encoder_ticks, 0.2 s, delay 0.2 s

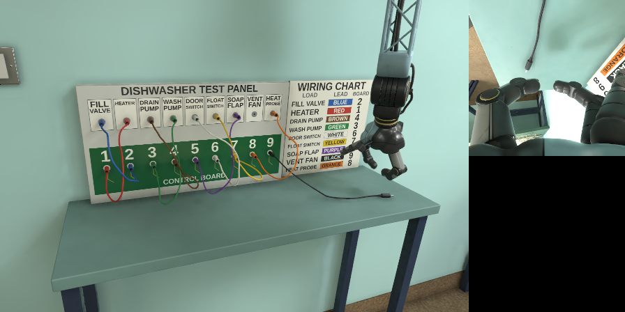R joints 24 53 -5 124 45 -16 -56, 519 -332 80, 10 -35 -93, 95 -24 20, 23, tips 0 -24 158, 30 125 157, 0 22 160, -30 124 157. Torso joints 705. Camera 118 626 450, 70 -62 -34, -66 -75 3
2319,2646,1989,3464,2556,1862,1416,23,0,-24,158,30,125,157,0,22,160,-30,124,157,705

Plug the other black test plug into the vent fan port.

2150,2700,1786,3424,2785,2068,1468,23,0,-24,158,30,125,157,0,23,160,-30,125,156,705
